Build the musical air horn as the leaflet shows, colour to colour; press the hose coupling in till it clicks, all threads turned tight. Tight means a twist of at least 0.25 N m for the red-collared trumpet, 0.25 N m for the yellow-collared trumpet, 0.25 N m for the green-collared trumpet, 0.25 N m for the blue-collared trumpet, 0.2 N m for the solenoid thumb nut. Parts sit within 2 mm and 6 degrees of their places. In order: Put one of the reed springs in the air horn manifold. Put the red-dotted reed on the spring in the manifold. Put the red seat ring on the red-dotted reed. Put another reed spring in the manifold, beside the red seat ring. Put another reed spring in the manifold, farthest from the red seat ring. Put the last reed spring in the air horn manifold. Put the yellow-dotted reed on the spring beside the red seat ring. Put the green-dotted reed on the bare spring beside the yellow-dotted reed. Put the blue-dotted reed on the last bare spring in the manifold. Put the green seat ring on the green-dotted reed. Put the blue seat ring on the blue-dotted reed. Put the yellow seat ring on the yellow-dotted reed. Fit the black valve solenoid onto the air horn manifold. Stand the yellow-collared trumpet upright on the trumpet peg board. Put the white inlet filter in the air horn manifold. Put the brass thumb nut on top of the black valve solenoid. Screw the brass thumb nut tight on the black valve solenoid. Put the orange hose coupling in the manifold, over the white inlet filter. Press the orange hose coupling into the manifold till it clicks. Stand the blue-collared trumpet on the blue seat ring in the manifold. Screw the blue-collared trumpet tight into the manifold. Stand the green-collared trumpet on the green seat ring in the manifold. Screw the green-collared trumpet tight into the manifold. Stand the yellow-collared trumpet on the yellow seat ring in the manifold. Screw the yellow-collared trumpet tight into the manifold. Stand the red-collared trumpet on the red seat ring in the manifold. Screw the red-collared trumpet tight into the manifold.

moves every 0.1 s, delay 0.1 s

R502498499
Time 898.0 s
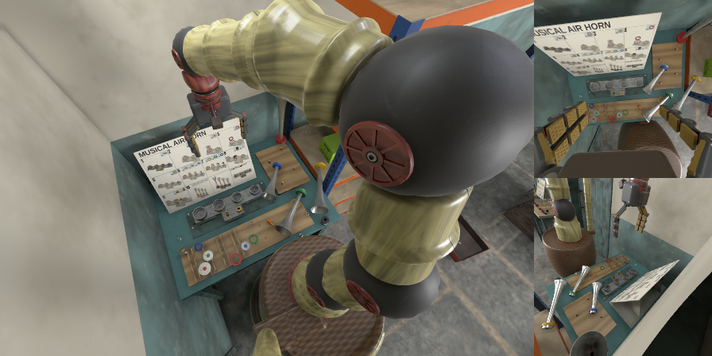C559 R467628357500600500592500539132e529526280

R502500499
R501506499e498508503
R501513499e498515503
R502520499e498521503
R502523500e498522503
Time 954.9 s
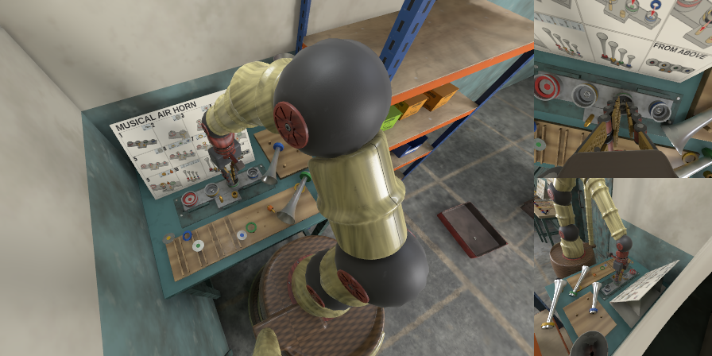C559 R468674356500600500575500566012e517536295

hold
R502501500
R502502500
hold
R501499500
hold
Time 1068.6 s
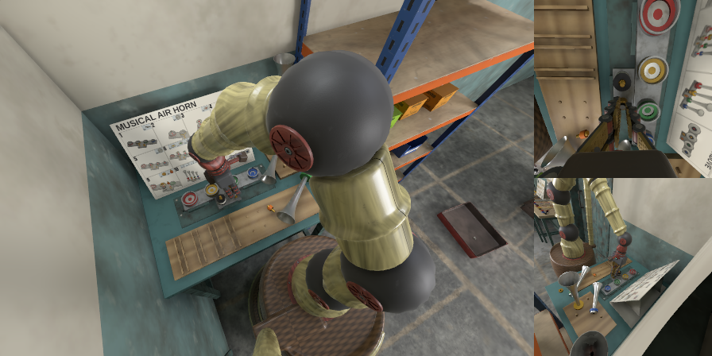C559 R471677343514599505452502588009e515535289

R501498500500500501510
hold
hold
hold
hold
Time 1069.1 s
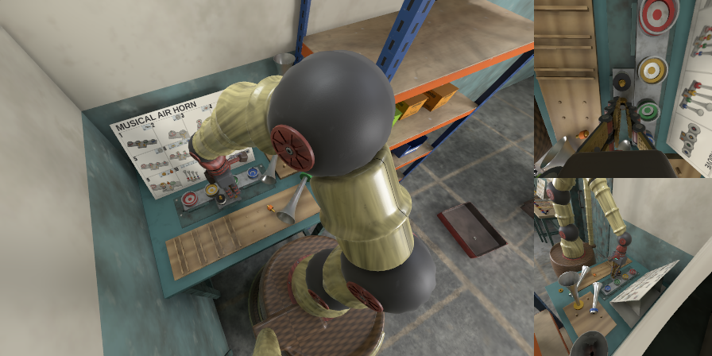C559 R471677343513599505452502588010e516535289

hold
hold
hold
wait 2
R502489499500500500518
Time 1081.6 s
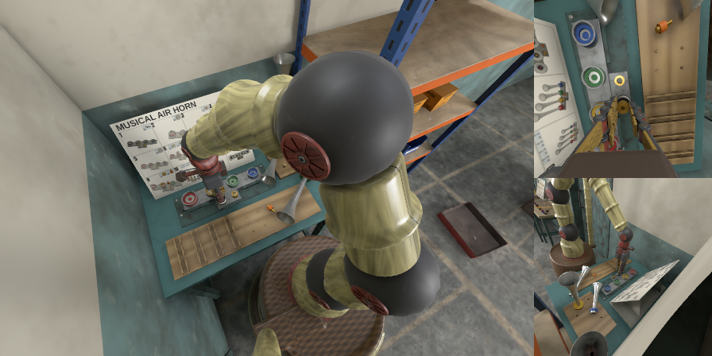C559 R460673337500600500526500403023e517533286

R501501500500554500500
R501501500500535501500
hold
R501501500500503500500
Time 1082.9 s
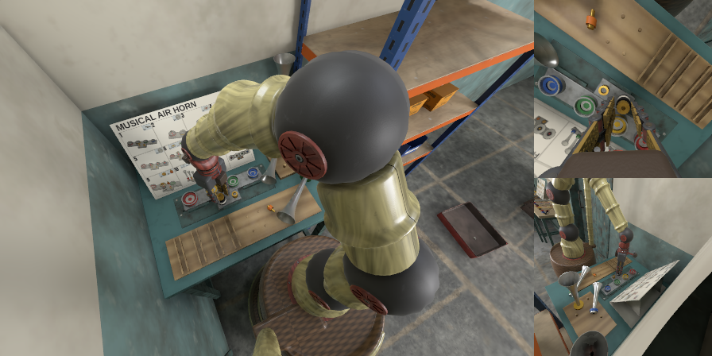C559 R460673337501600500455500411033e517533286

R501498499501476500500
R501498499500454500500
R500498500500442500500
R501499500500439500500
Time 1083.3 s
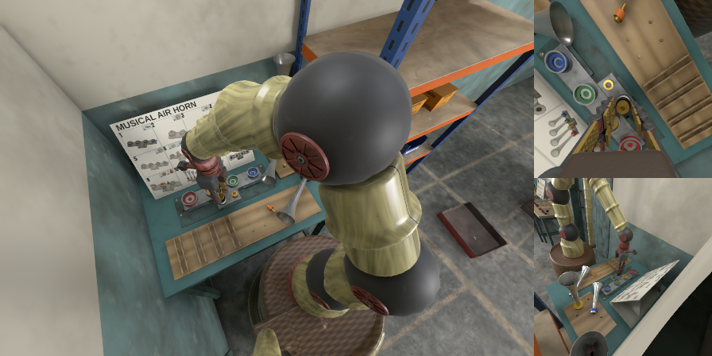C559 R460673337500600500497500400033e517533286

R501499499500438500500
R502498499500439500500
R501498500500439500500
R501498500500439500500
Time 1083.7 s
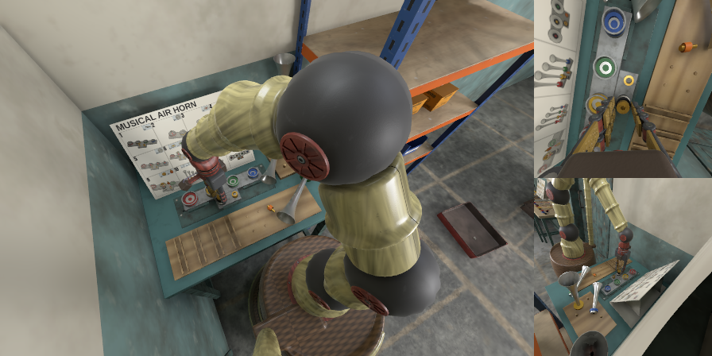C559 R460673337500600500575500434033e517533286

R501499499500439500500
R501499499500439500500
R502499500500439500500
R501498500500439500500
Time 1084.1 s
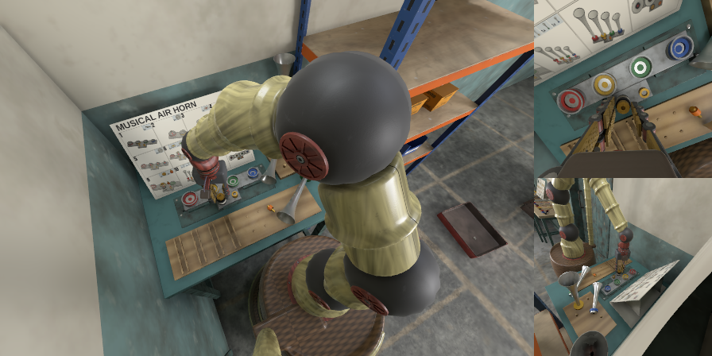C559 R460673337500600500599500516033e517533286

R501498500501439500500
R501498499501439500500
R502499499500439500500
R501498500500439500500
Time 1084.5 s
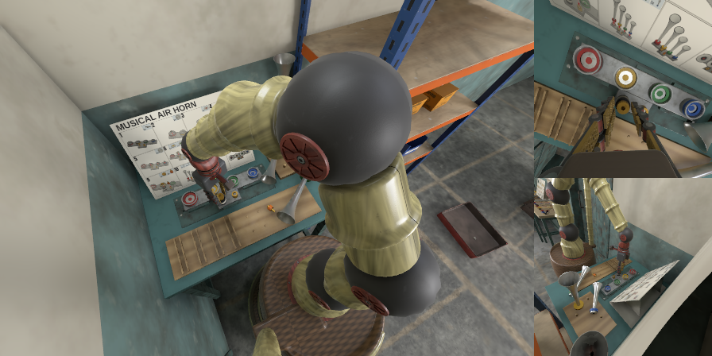C559 R460673337500600500550500587033e517533286

R501498500500439500500
R501498500500439500500
R501499499500439500500
R501499499500439500500
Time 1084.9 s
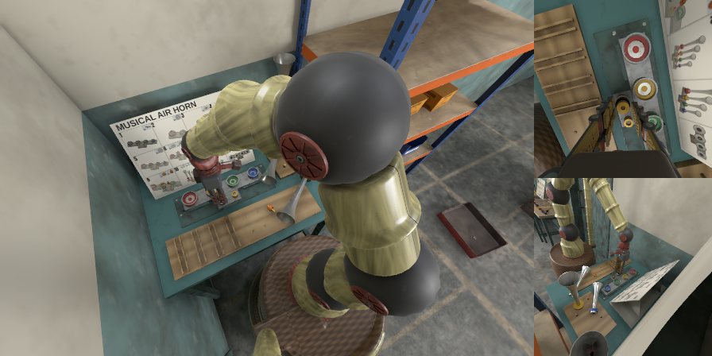C559 R460673337500600499465501594033e517533286

R501499499501439500500
R501498500501439501500
R501498500500439500500
R502498500500439500500
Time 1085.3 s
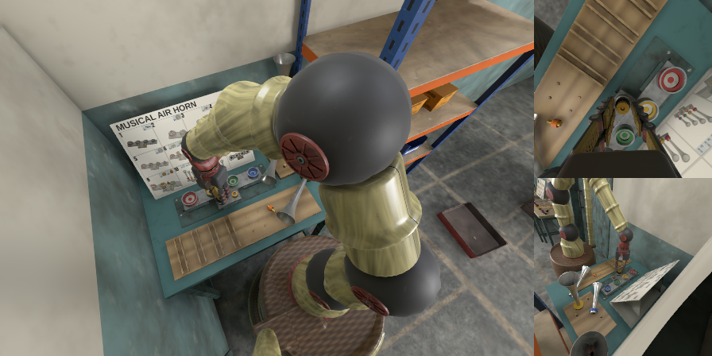C559 R460673337500600500405500533033e517533286

R501499499500439500500
R501498499500443500500
R501498499500464500500
R501498500500486500500
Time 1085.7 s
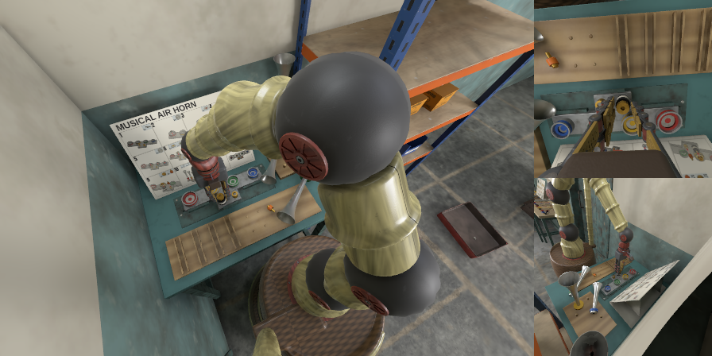C559 R460673337501600500412500452033e517533286

hold
hold
R501499499500501501488
hold
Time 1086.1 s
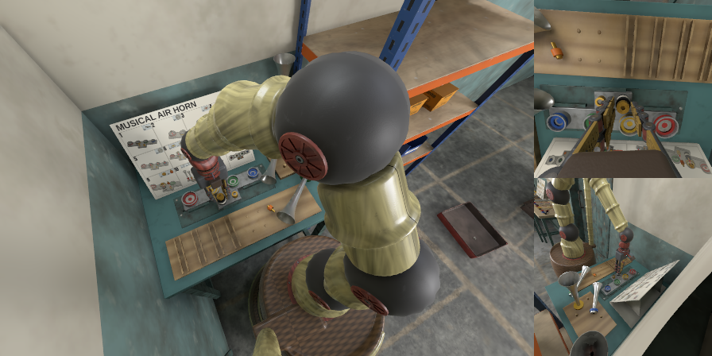C559 R460673337501600500415500448033e517533286

R502498500500500500500
hold
hold
R501499499
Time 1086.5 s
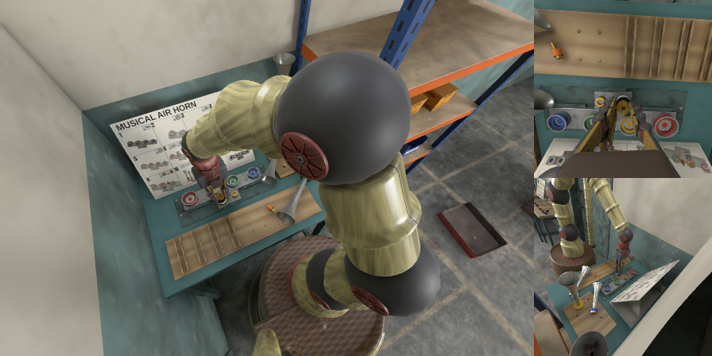C559 R460673337500600500414500448023e517533286

R501499499500504500500
R501499499500524500500
R501499499500547500500
R501499499500559500500
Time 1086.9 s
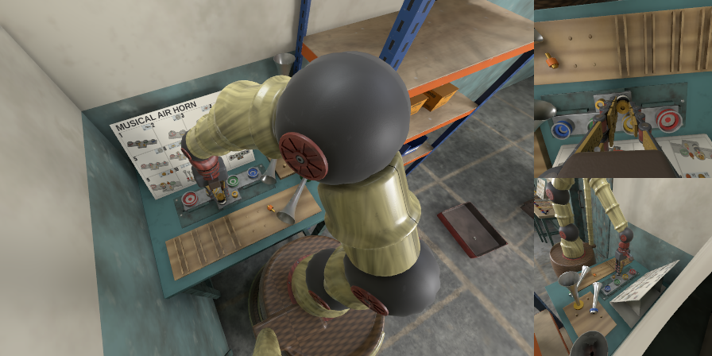C559 R460673337500600500405500469023e517533286

R501499499500561500500
R501499499500561500500
R501499499500561500500
R501499499500562501500
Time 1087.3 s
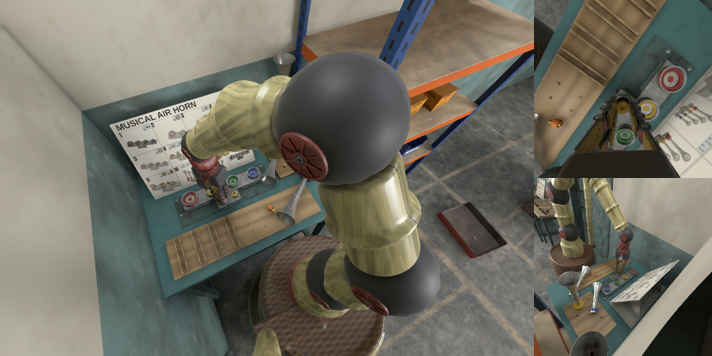C559 R460673337501600500415500553023e517533286

R501499499500562501500
R501499499499561500500
R501499499499561500500
R501499499500561500500
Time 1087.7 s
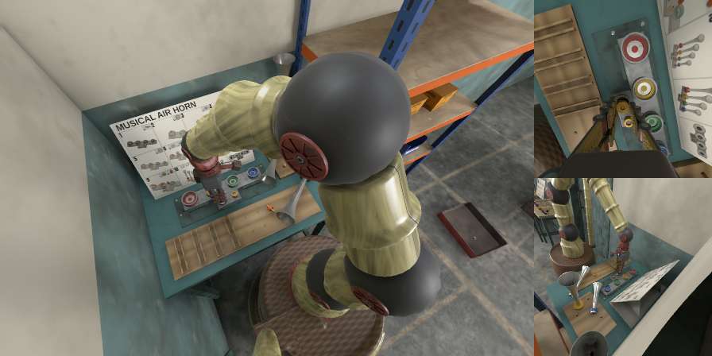C559 R460673337501600500488500599023e517533286

R500499499500561501500
R500499499500561501500
R500499499500562501500
R500499499499561501500
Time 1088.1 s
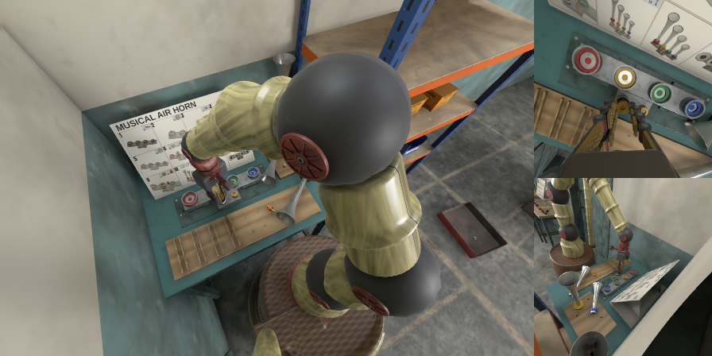C559 R460673337500600500569500573023e517533286

R500499500499561501500
R501499500500561501500
R501499500500562500500
R501499500500561500500
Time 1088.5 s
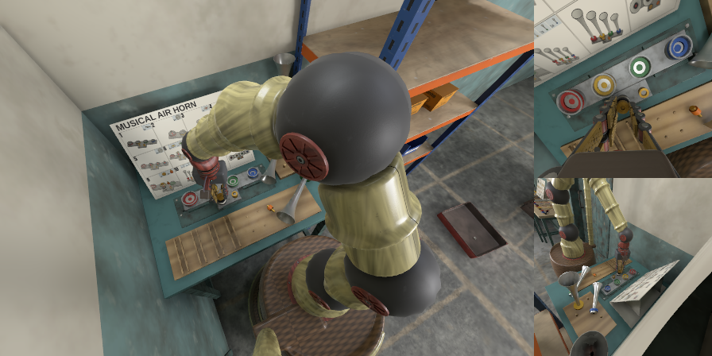C559 R460673337500600500600500493023e517533286

R501499500500561501500
R501499500500561501500
R501499500500562501500
R501499500500561500500
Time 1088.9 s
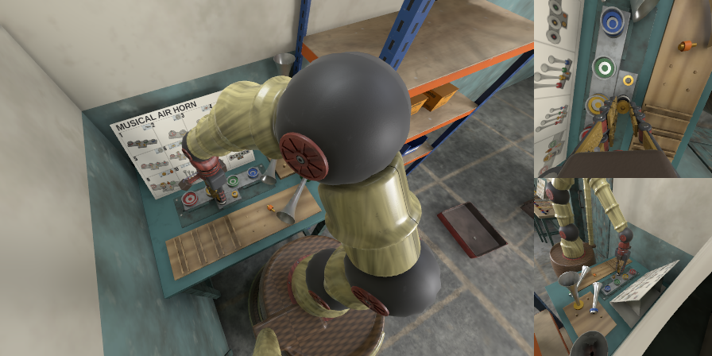C559 R460673337500600500558500418023e517533286

R501499500500561500500
R501499500500561500500
R501499500500557500500
R501499500500537500500
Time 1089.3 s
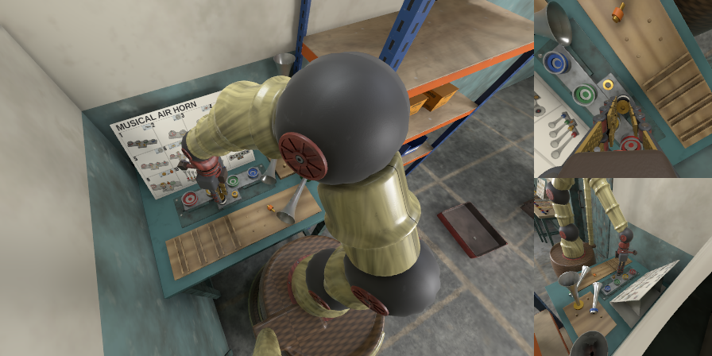C559 R460673337500600500474500403023e517534287

hold
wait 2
R502499499500500500510
hold
hold
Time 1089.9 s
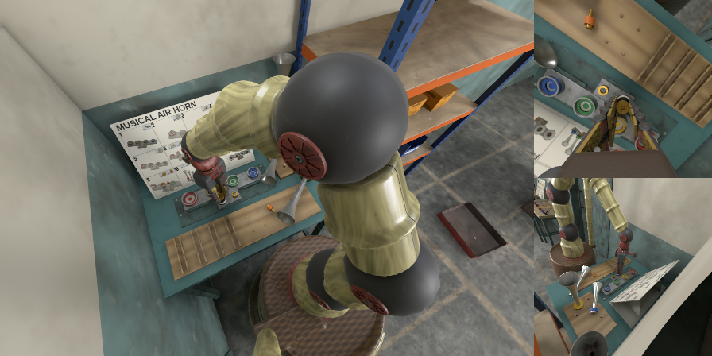C559 R460673337500600500453500412023e517534287

hold
R501498500
hold
R501498500501487500500
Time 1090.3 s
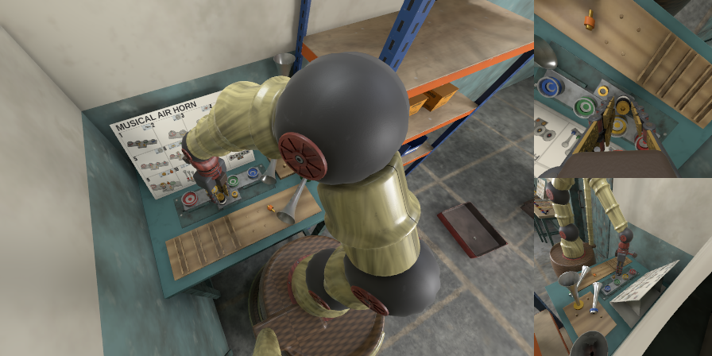C559 R460674337500600500453500412033e517534286

R501498499501463500500
R501498499500446500500
R501498500500440500500
R501499500500439500500
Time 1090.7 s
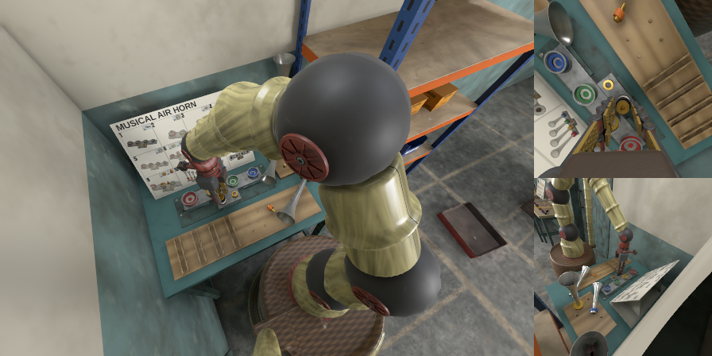C559 R460673337500600500496500400033e517533286

R501499499500439500500
R502499499500439500500
R502498500500439500500
R501498500500438500500
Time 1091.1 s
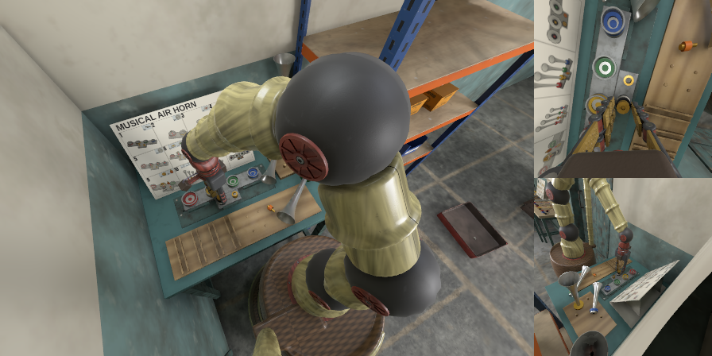C559 R460674337500600500575500433033e517533286

R501498500500438500500
R501499499500439500500
R501498499500439500500
R501498499500439500500
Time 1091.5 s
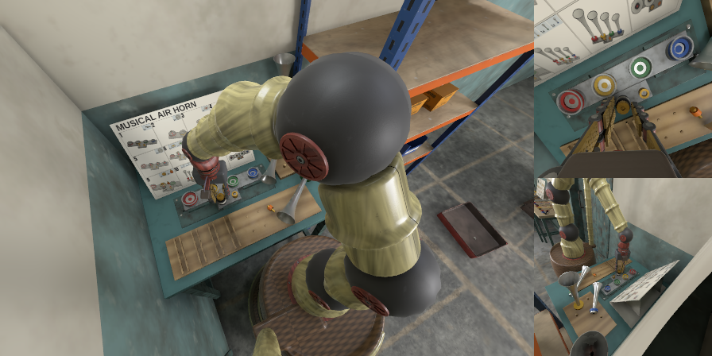C559 R460674337500600500599500516033e517533286

R501498500500439500500
R501499500501439500500
R501499500501439500500
R502498499500439500500
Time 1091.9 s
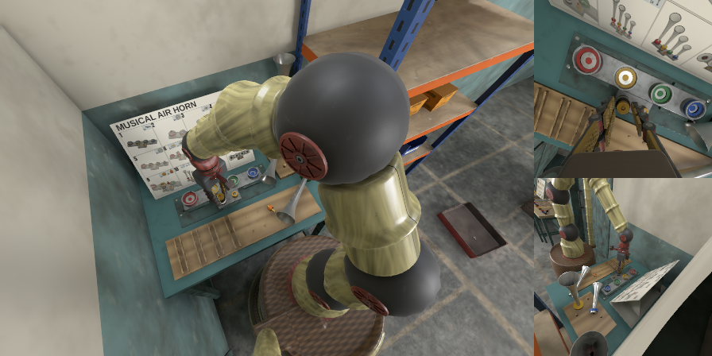C559 R460674337500600500551500586033e517534286

R501498499500439500500
R501498500500439500500
R501499500501439500500
R501499500501439500500
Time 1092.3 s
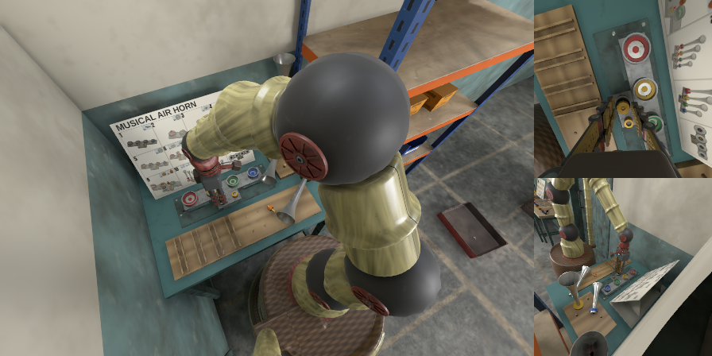C559 R460673337500600500466501594033e517534286

R501499499500438500500
R501498499500438500500
R501498500500439500500
R502498499500439500500
